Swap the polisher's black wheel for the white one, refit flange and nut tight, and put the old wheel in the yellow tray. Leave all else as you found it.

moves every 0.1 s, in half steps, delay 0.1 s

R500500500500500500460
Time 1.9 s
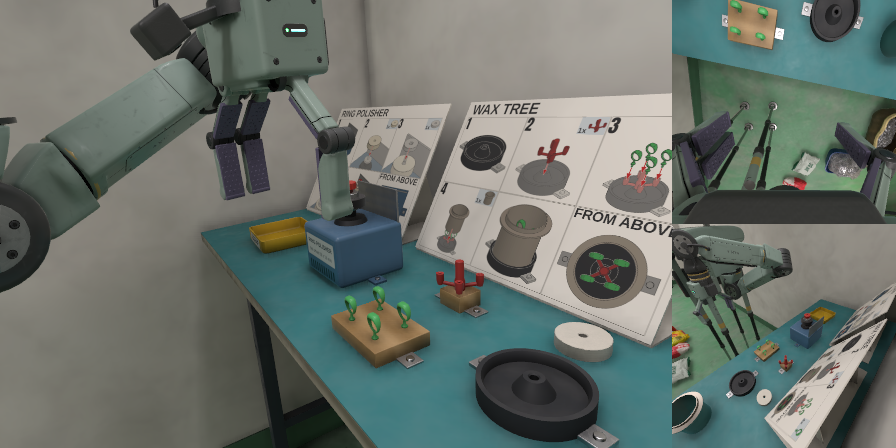C517 R486518331500600500563500422120e457485412

R503500512500500500460
R503500530500502500460
R507500558500502500460
R512500584500502500460e444514549
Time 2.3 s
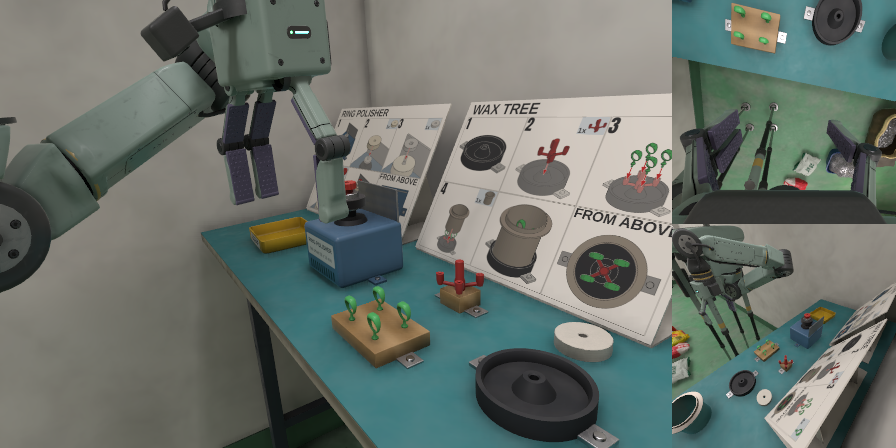C517 R486518337500600500562500422096e454488416

R515500601500504500460e426508553
R515500607500506500461e418500548
R515500609500506500500e416496540
R515500613502506500500e413490532
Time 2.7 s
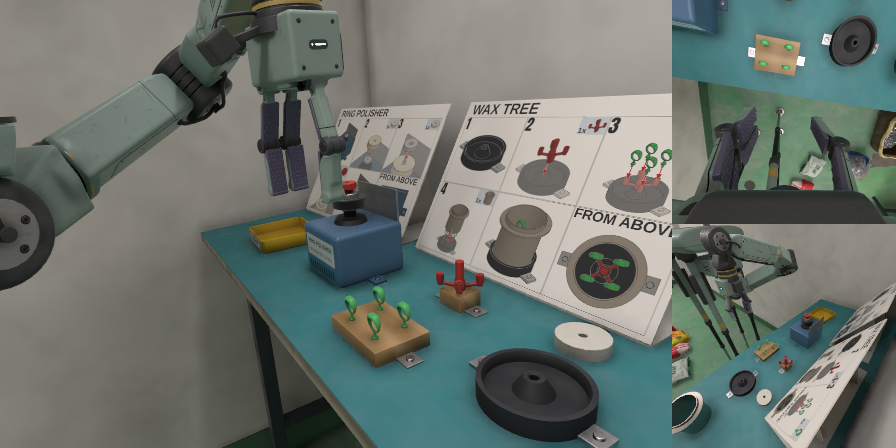C517 R490518362500600499559499419055e437489427

R515500611502508500500e425496525
R515500611502508500500e431492519
R515500611502508500500e445502517
R515500611502508500500e448496510
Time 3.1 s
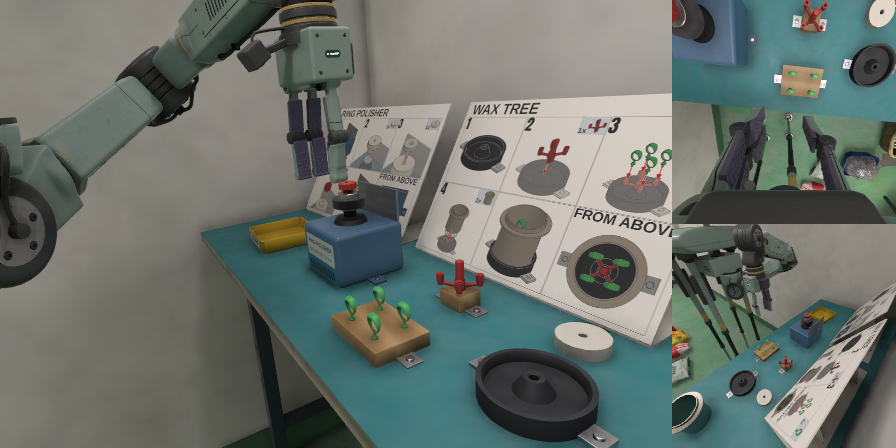C517 R493518386500600499554500416048e422489431

R517500611500506500500e456494506
R517500613502506500500e468502507
R517502611502506500500e478508507
R517506611502506500500e478496501
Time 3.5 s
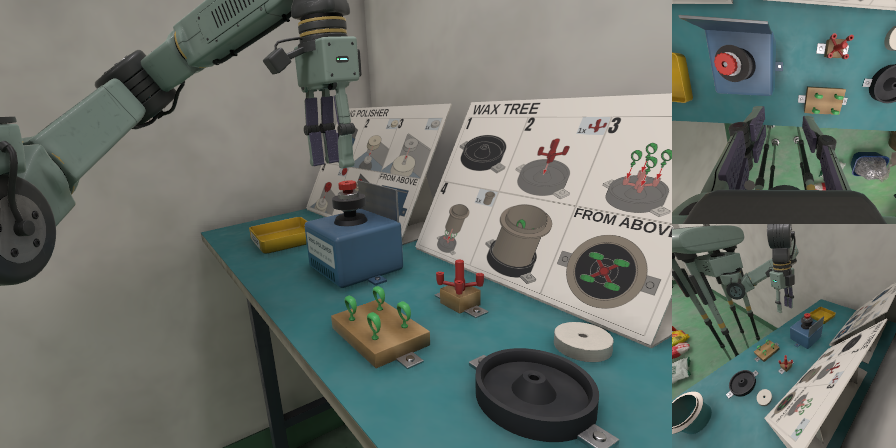C517 R496519410500600499550500413048e415489433

R515508607502506500500e484492499
R512508596
R511512572502504498500
R510518550
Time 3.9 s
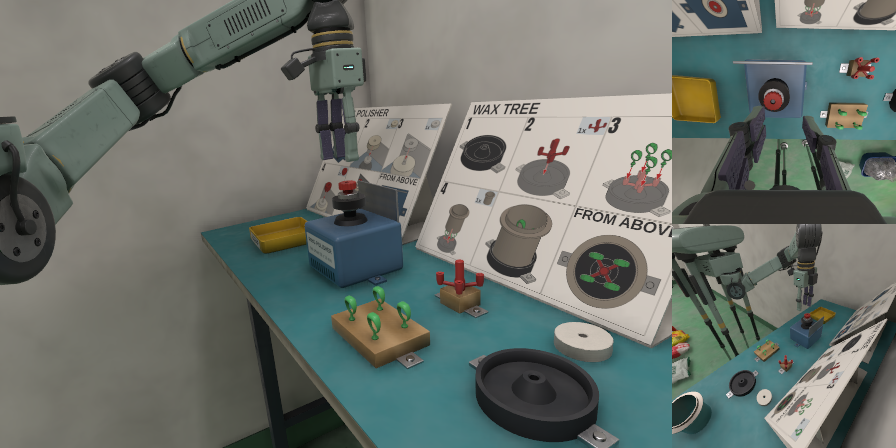C517 R499521428500600499547499412048e413490433

R505516524
R502508508
hold
hold
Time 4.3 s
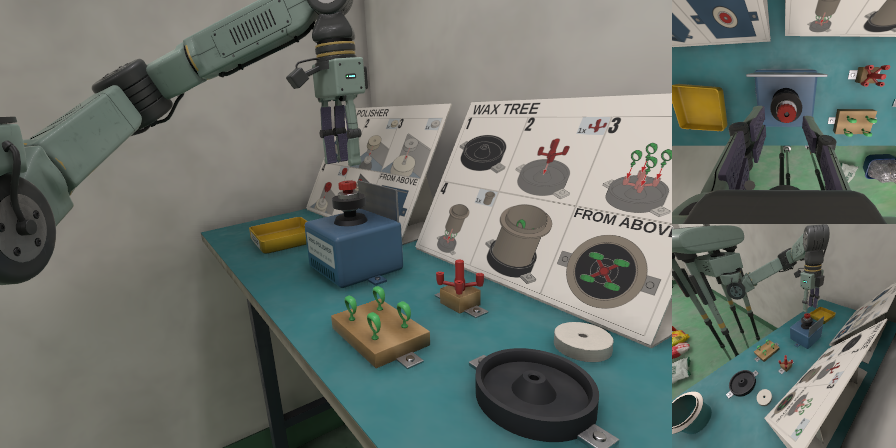C517 R499523430500600500547500412048e413491434

R502516496500500500494
R500532492
R500542494
R500542496
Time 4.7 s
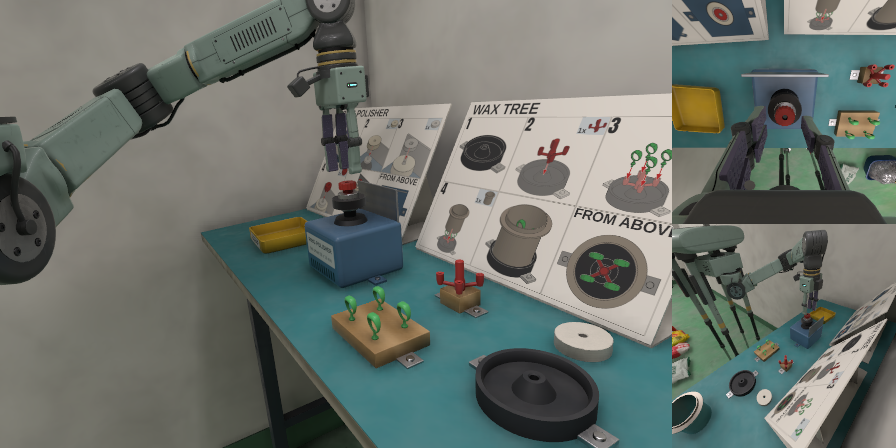C517 R499528429500600500547500412042e413494435

R500538498
R500528498
R500516498
hold
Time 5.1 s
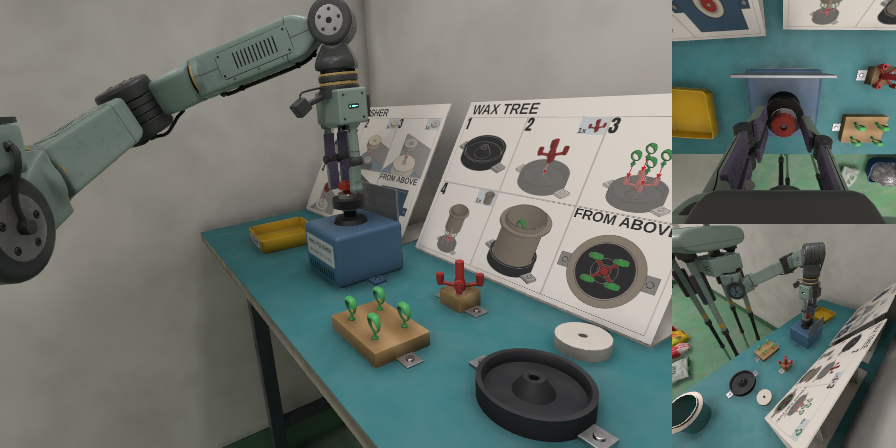C517 R499534429500600500547500412042e412497436

R500500500
hold
R500500500500500500460
R500500500500500500460
R500500500500500500460
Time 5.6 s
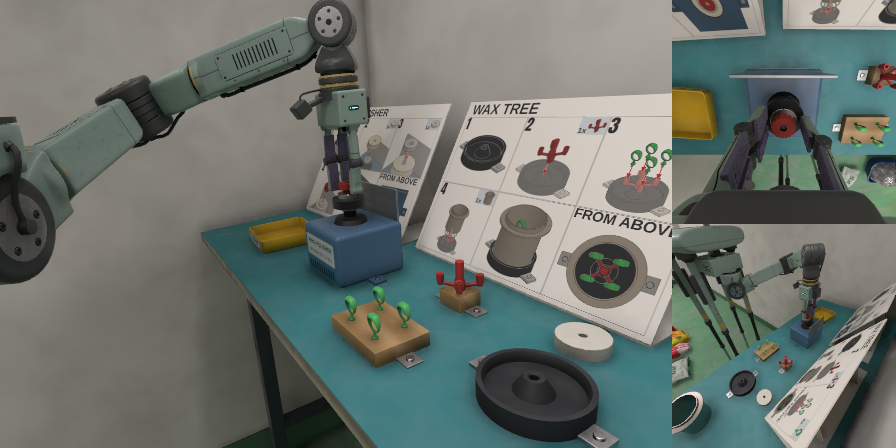C517 R499534429500600500547500412032e412497436

hold
hold
hold
hold
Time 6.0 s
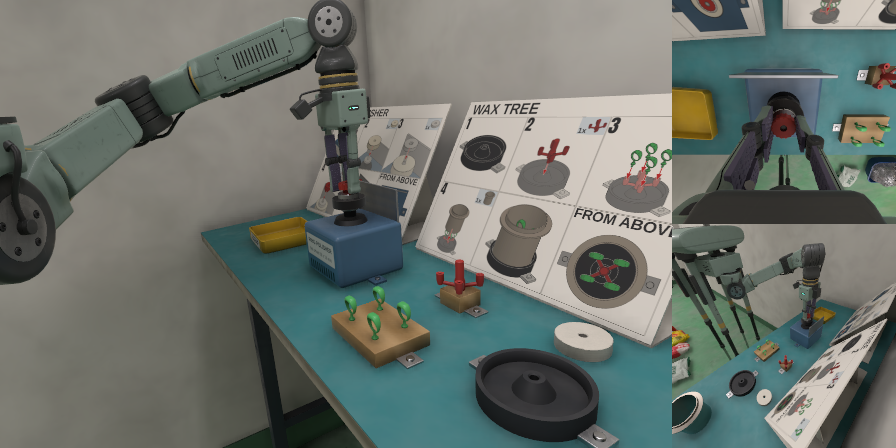C517 R499534429500600500547500412028e412497436

hold
R500500500500492500500
R500500500500456500500
R500500500500416500500
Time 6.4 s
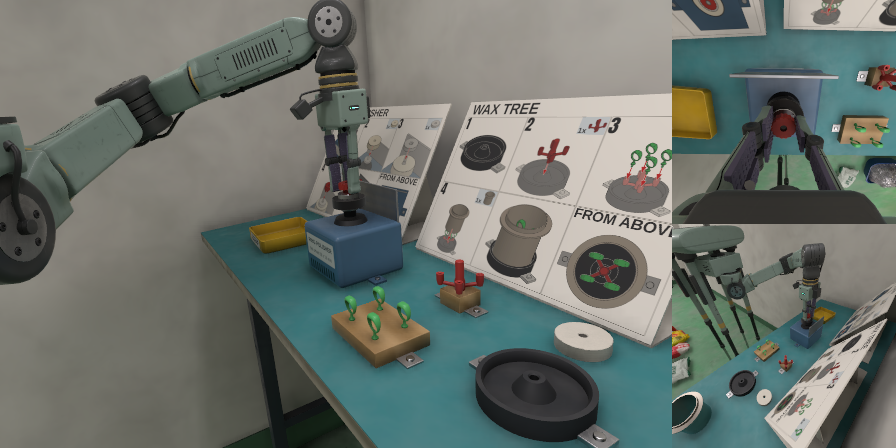C517 R499534429500600500564500423027e412496436

R500500500500394502500
R500500500500392502500
R500500500500390500500e493464486
R500500498500394500500
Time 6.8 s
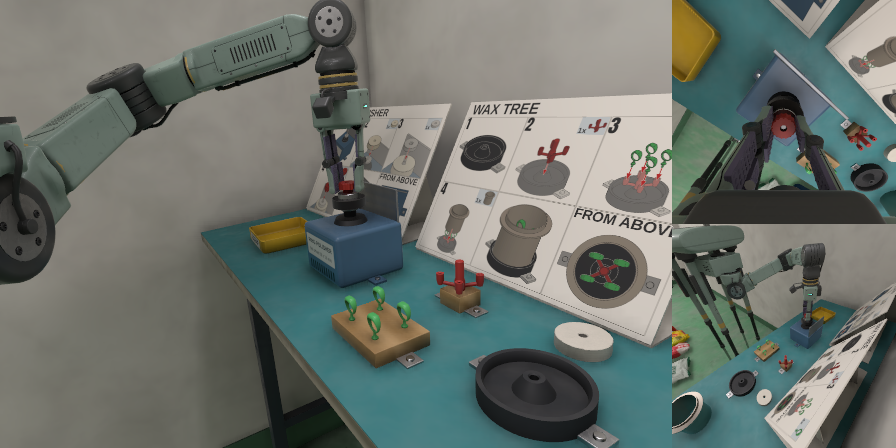C517 R499534429500600500599500490027e410490434

R500500498500394502500
R500500498500392502500e502490496
R502500498500394500500
R502500498500392500500e504502502
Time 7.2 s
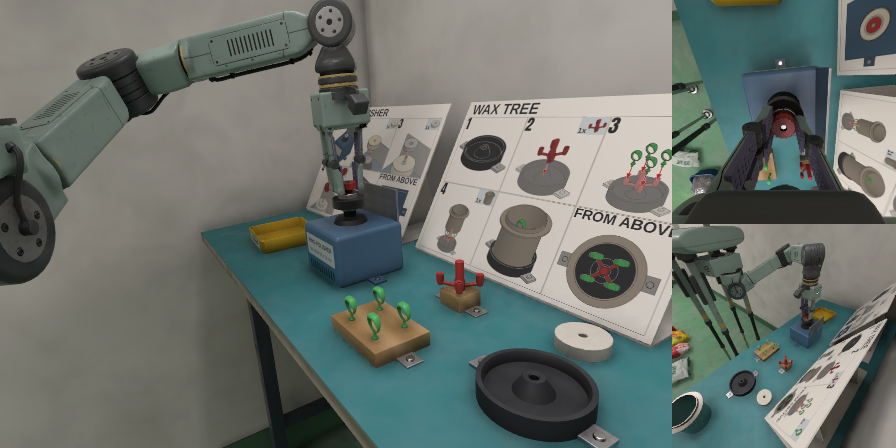C517 R499534429500600500584500555027e409486432

R502500498500392500500e504504502
R502500498500392500500e502500500
R502500498500394500500e504504502
R504500498500394500500
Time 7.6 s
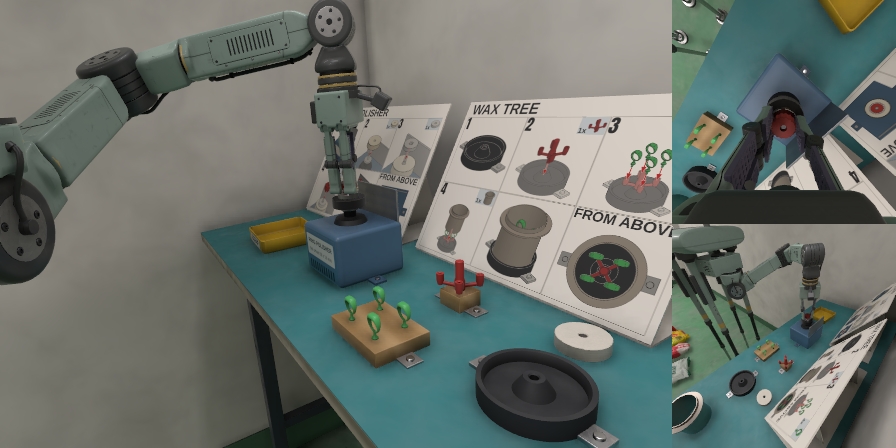C517 R499534429500600500520500598027e409486432

R504500498500394500500e504506502
R504500500500392500500
R504500500500392500500e502506502
R504498500500392500500e502506502
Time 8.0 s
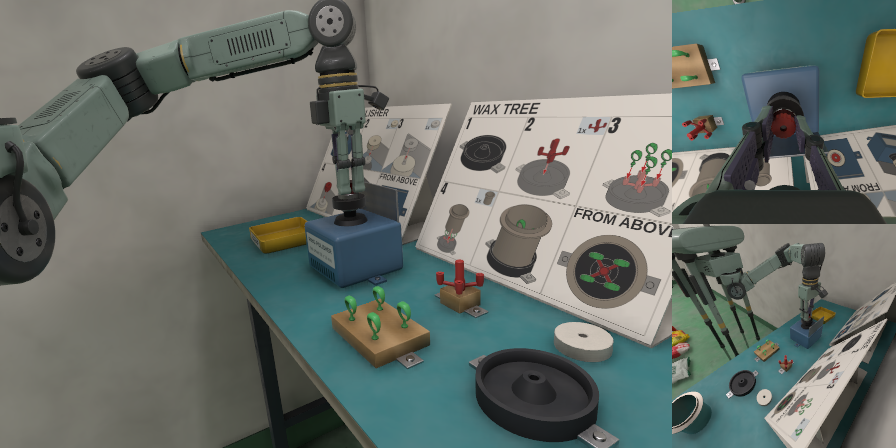C517 R499534429499600500437500578027e409486432

R504498500500394500500e500500500
R504498500502394500500e500502502
R504498500502392500500
R504498502502392500500e502504502
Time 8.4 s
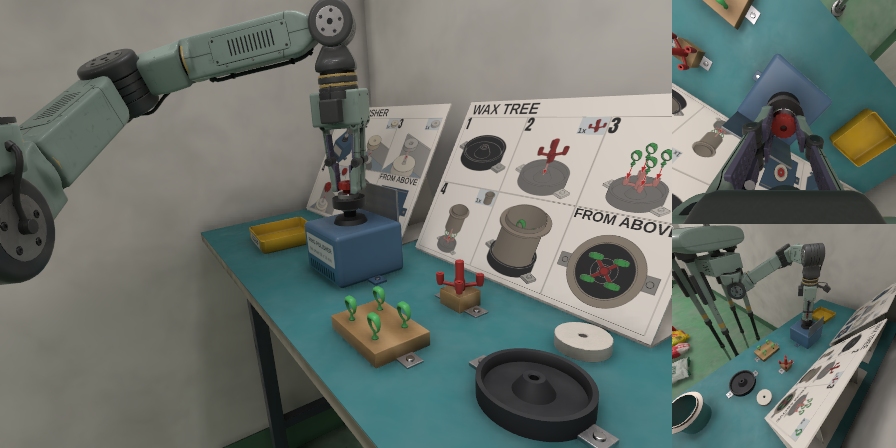C517 R499534429500600500401500512027e409486432

R504498502502394500500
R502498502500392500500e502506502
R502498502502392500500e502502500
R502498502502390500500
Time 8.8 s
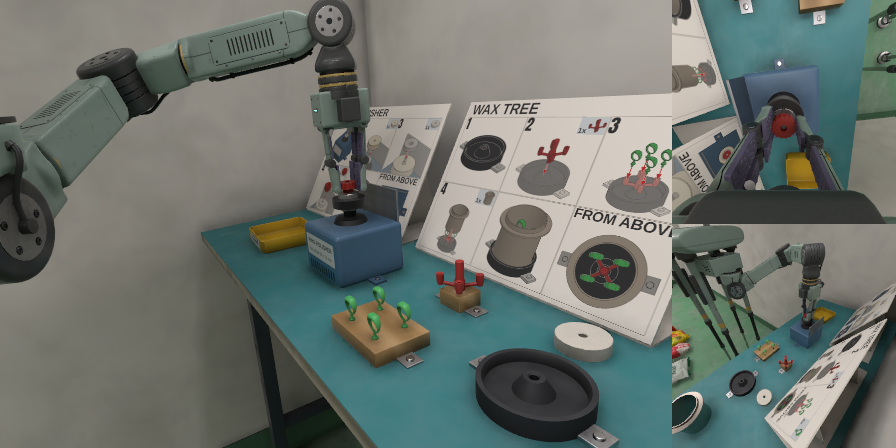C517 R499534429500600500415500447027e409487433

R502498502500392500500
R502498502500400500500e499474488
R502498502500436500500
hold
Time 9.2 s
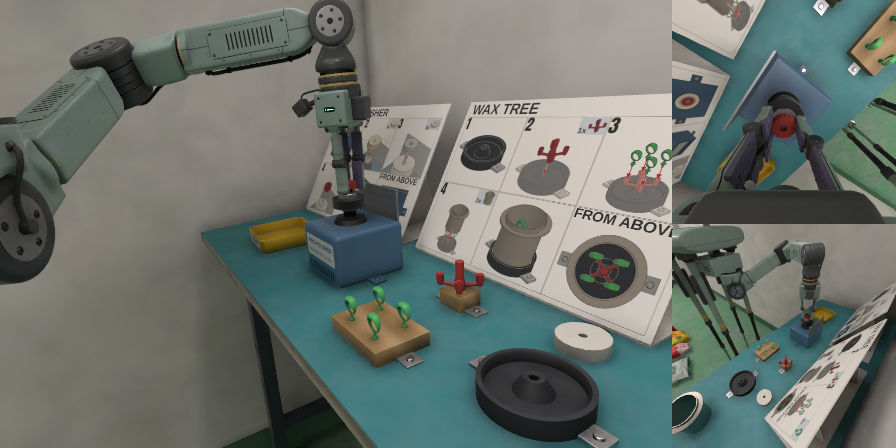C517 R499534429500600500466500406027e409482430

R500498502500496500500
hold
hold
R500498502500500500510
R500498502500500500509
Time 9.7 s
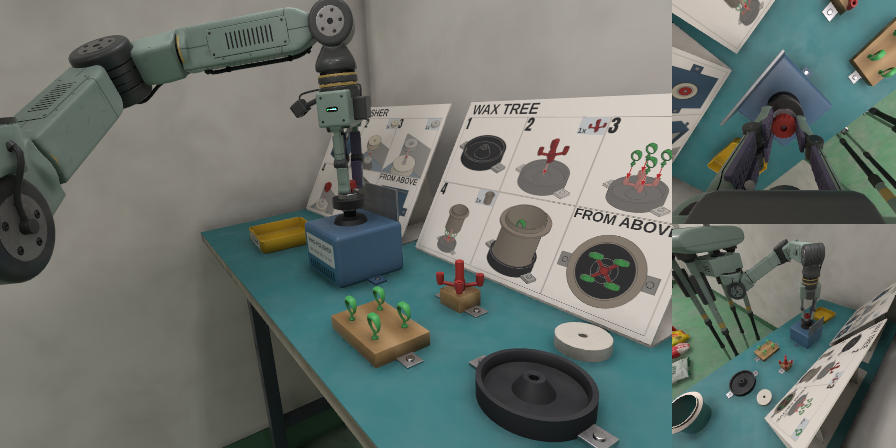C517 R499534429500600500468500405027e409482430

hold
R500500500
R500502500500510500500
R500502500500548500500
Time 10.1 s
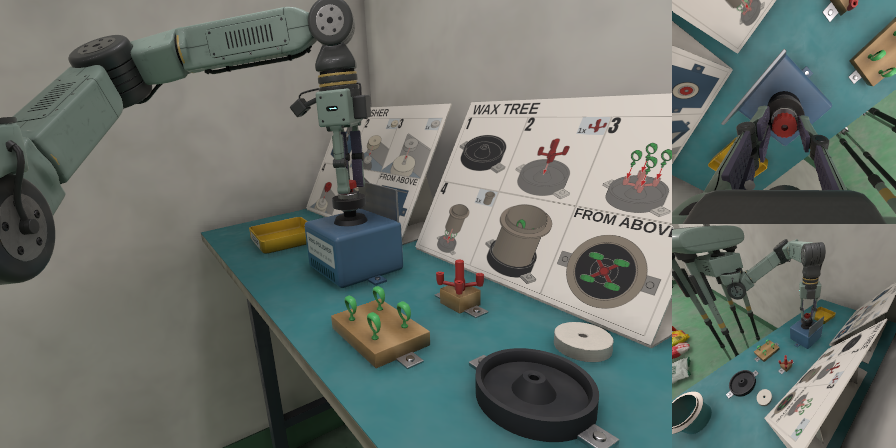C517 R499534429500600500466500406036e409482430

R500500500500588500500
R500500498500608500500
R500500500500614500500
R500500500500618500500
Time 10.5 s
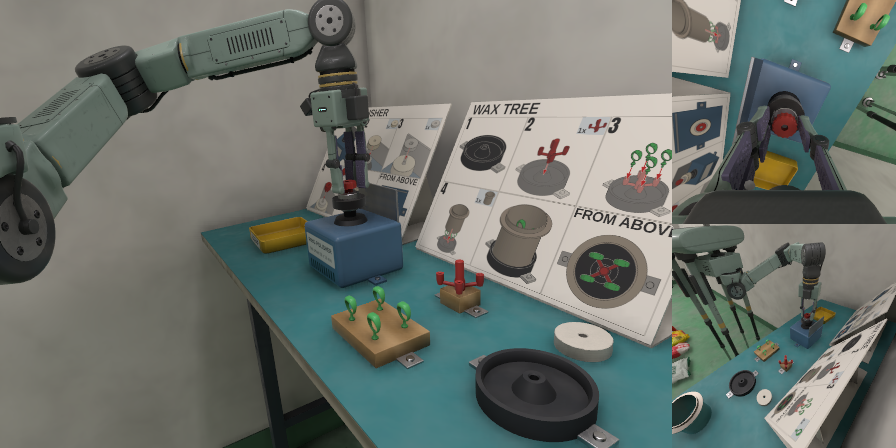C517 R499534429500600500418500442036e410488433

R500500500500616500500
R500500498500616500500
R500502500500616500500e511536512
R500500500500616500500e504518506
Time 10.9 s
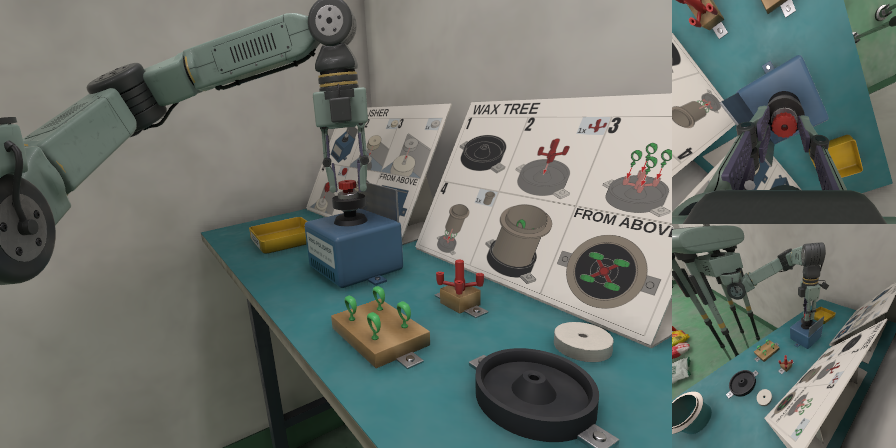C517 R499534429500600500403500523036e411495435

R500500500500614500500e500500500
R500500500500616500500
R500500500500616500500e498496498
R502502500500616498500
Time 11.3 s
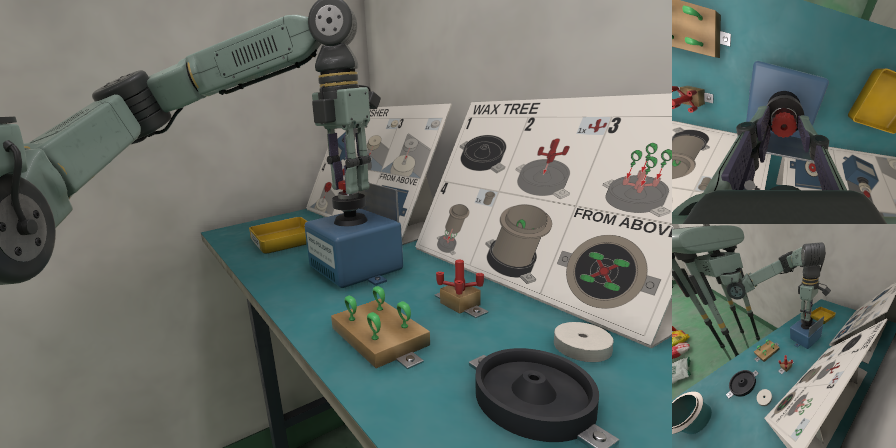C517 R499534429500600500452500588036e412495436

R500500500500614498500e498500500
R500500500500616500500e498494498
R500500500500614500500
R500500500500616500500e500500500
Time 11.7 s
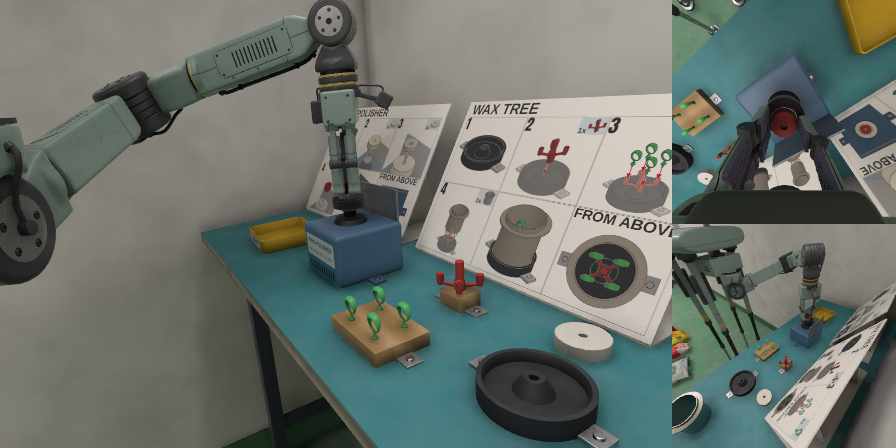C517 R499534429500600500532500595036e412495436

R500500500500614500500e498494498
R498500500500614500500
R500500500500614500500e498498500
R500500500500614500500e500498500
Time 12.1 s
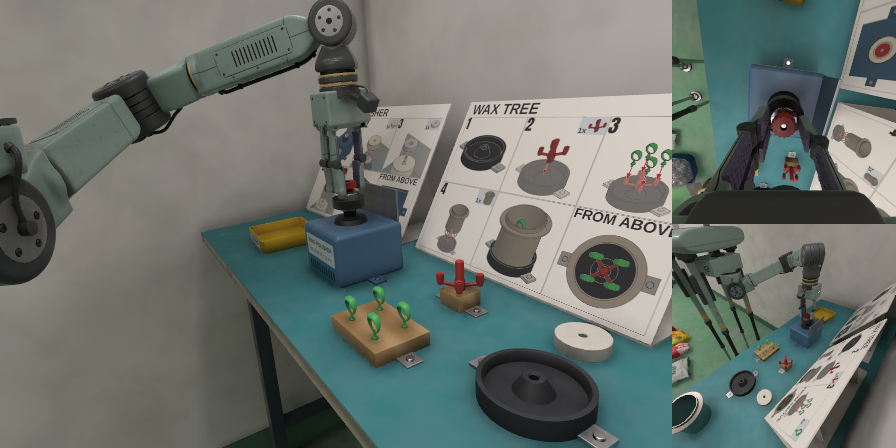C517 R499534429500600500592500539036e411495436

R500500500500614500500
R500500500498616500500e500500500
R500502502500616500500
R500498500500612500500e500500500
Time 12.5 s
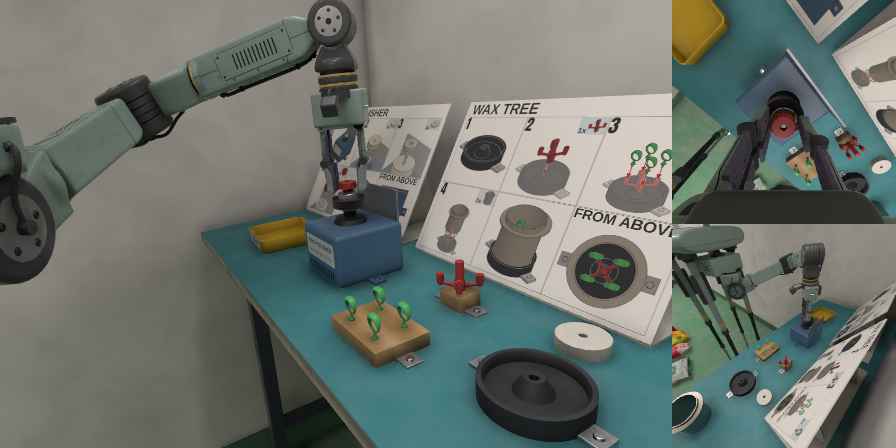C517 R499534429500600500591500458036e412496436

R500500498500616500500e498494498
R500500500500616500500
R500500500500606500500
R500500500500568500500
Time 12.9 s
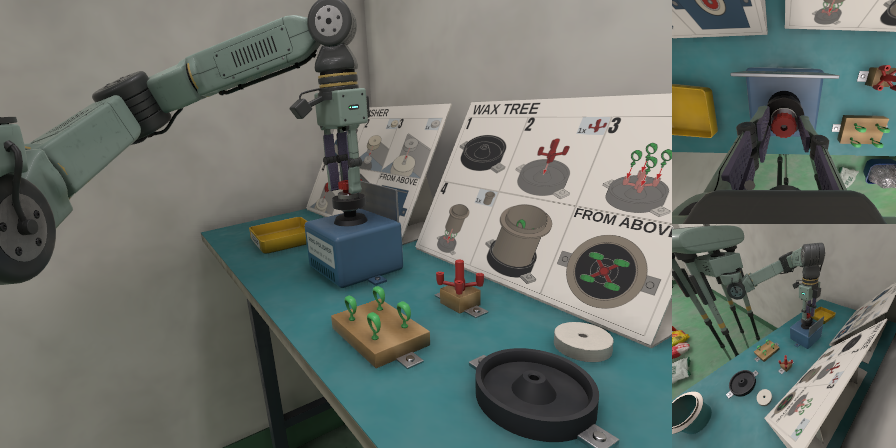C517 R499534429500600500531500405036e412497436

R500500500
hold
R500500500500500500464
hold
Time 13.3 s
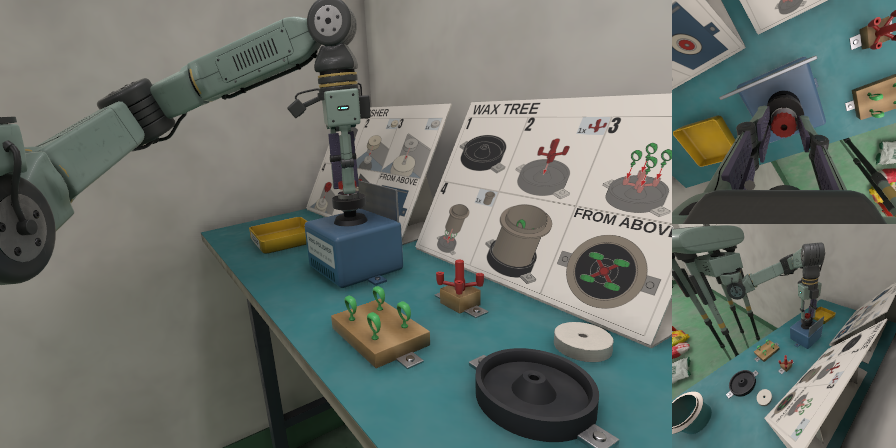C517 R499534429500600500510500401036e412498436

R500500500
hold
hold
hold
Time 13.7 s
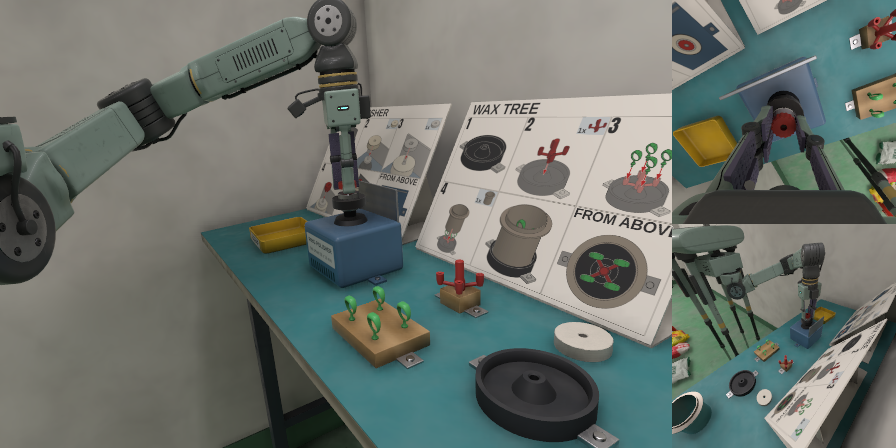C517 R499534429500600500510500400028e412498436

hold
hold
R500500502500492500500
R500500502500454500500e494480494
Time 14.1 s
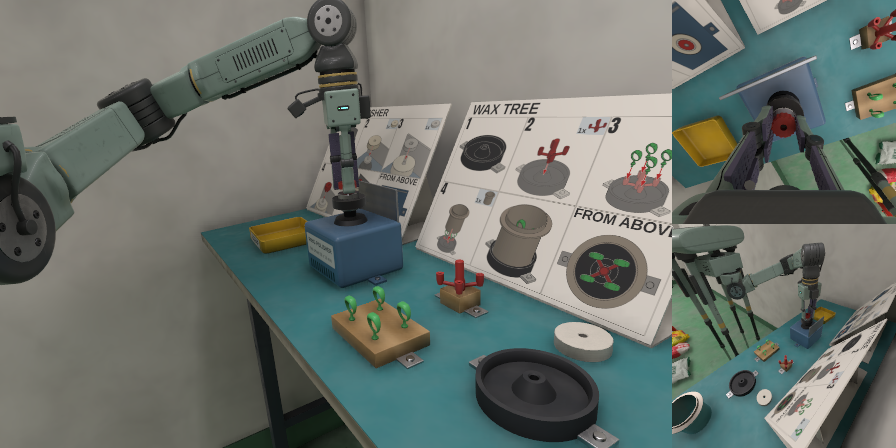C517 R499534429500600500512500401027e412498436

R500500502500412500500
R500500502500388500500
R500500502500382500500
R500500502500386500500
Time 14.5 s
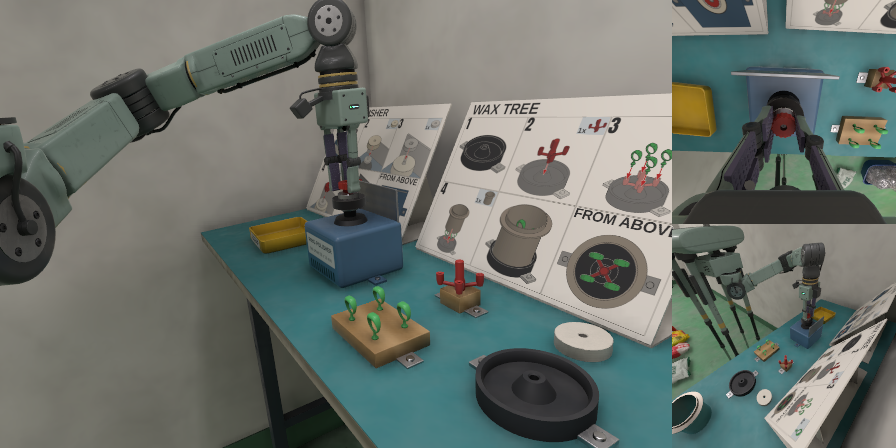C517 R499534429500600500567500425027e411492435

R500500502500384500500
R500500500500382500500
R500500500500382500500e498486494
R500500500500386500500
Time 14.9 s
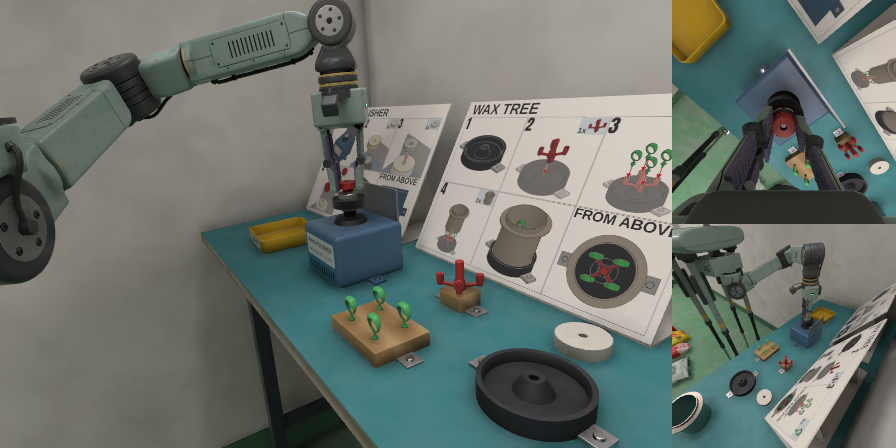C517 R499534429500600500600500501027e410487433

R500500500500388500500e500500500
R500500500500384500500e500502502
R500500500500386500500e500494498
R500500500500386500500e500500500
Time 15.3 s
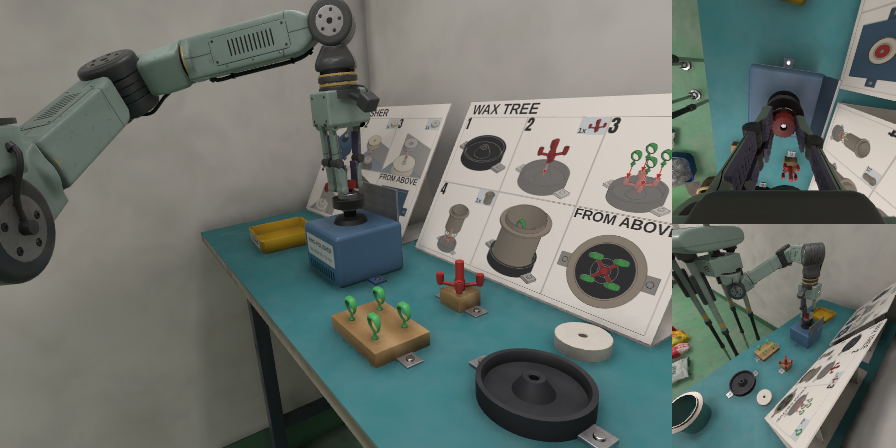C517 R499534429500600500559500581027e409486432

R500500500500386500500e500502500
R500500500500384500500e502506502
R500500500500386500500
R500500500500386500500e502502502
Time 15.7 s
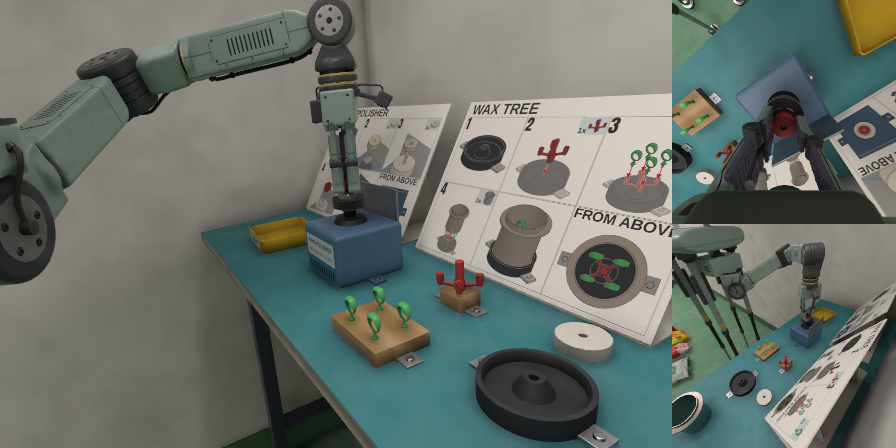C517 R499534429500600500491500600027e409486432

R500500500500384500500
R500500500500386500500e502504502
R500500500500384500500e502502500
R500500500500384500500e502510504
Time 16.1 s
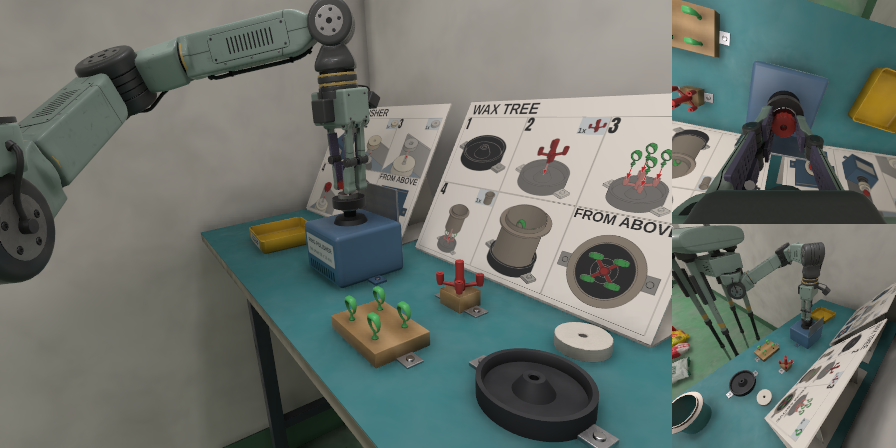C517 R499534429500600500420500560027e409486432

R500500500500384500500e502504502
R502500500500386500500e500494498
R502500500500384500500e502496498
R502500500500384500500
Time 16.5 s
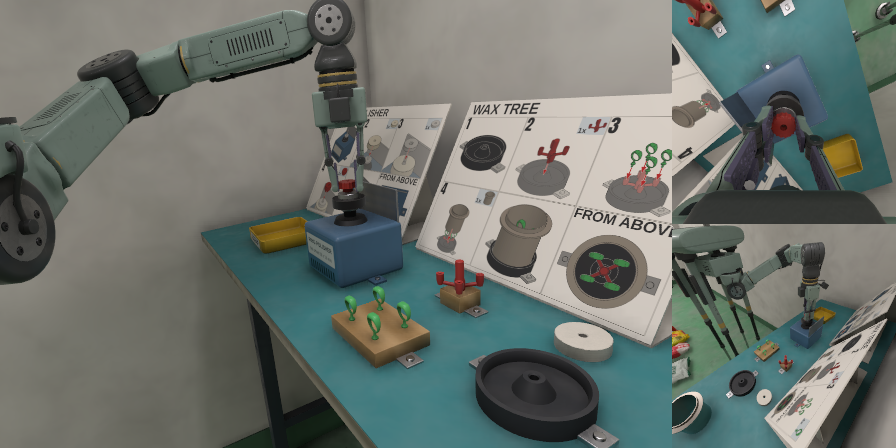C517 R499534429500600500402500481027e409486432

R500500500500386500500e500494498
R500500500500386500500e500500500
R500500502500394500500
R502500502500430500500
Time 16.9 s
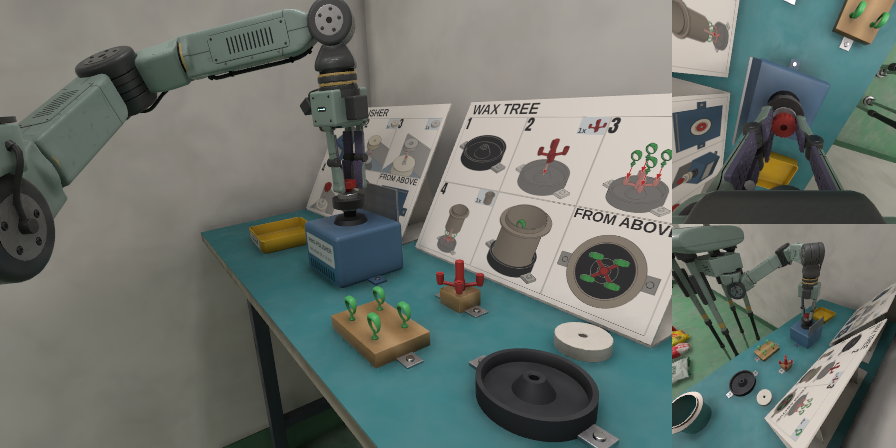C517 R499534429500600500456500410027e409484431

hold
R500500502500496500500
hold
R500500500
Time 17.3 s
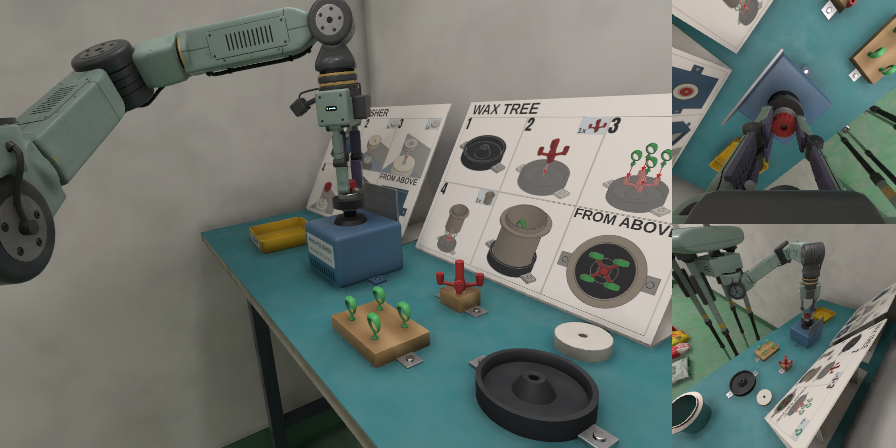C517 R499534429500600500467500406027e409483431

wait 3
R500500500500500500510
R500500500500500500509
hold
hold
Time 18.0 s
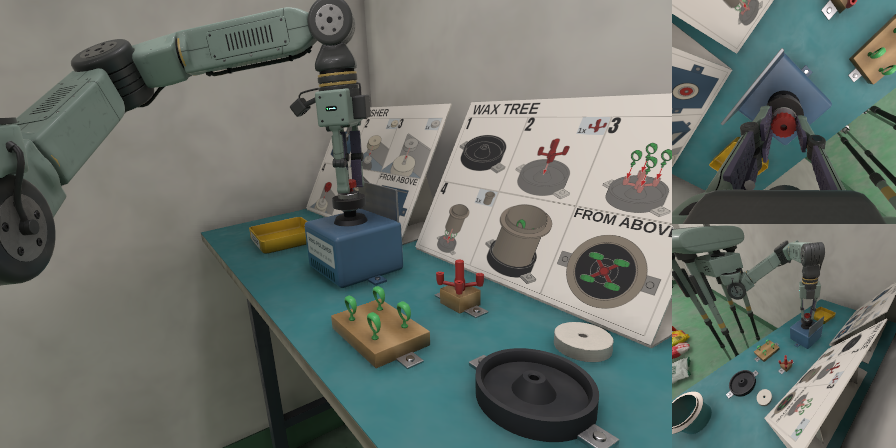C517 R499534429500600500467500406037e409483431

R500500500500504500500
R500500500500538500500
R500500502500582500500
R500500502500608500500
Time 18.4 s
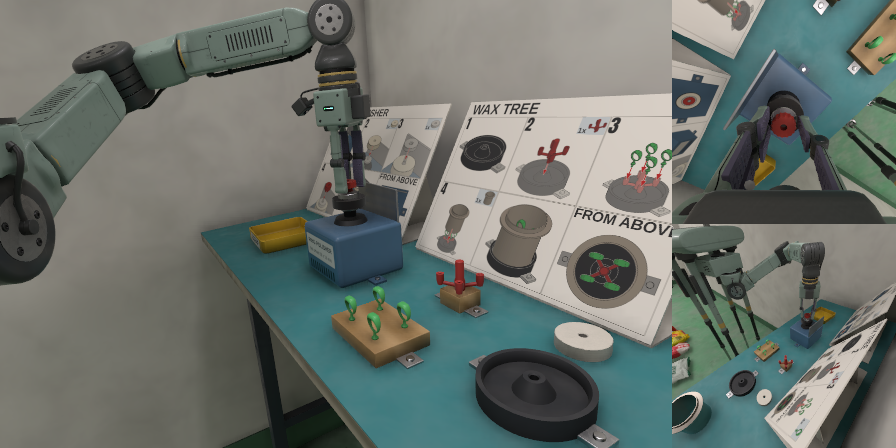C517 R499534429500600500442500419036e409486432

R502500500500614500500
R500500500500614500500
R500500500500614500500e511538514
R500502500500614500500
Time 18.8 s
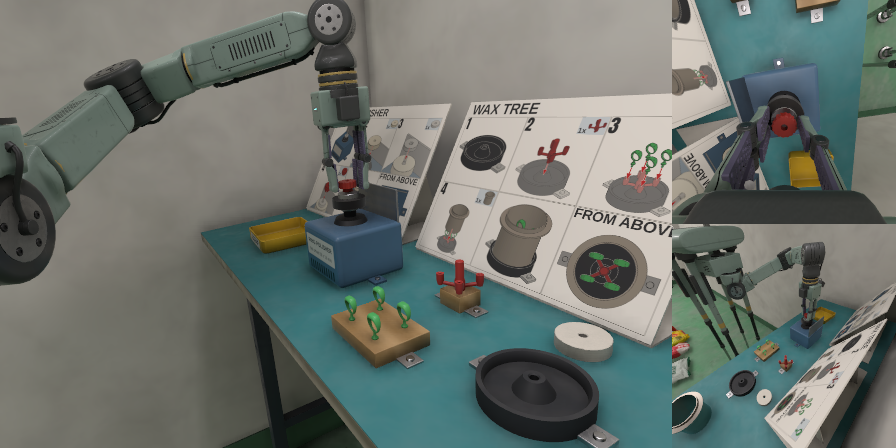C517 R499533429500600500400500498036e411493435

R500502500500614500500e506520506
R500500500500616500500e500500500
R500498500500614500500
R500500500500614500500e500494498
